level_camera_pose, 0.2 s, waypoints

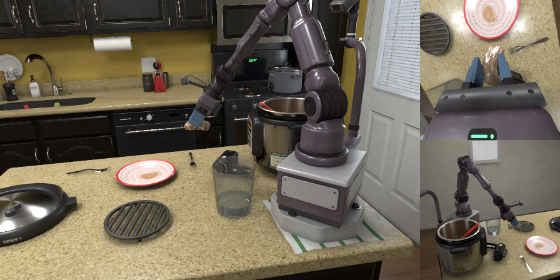R -62 297 993, -57 82 0, 3 2 100, 30. Camera 1420, -1 35 94, 100 4 0
R485574498443582500503502600030

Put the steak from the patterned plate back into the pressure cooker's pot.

R496567499446583514527502596029
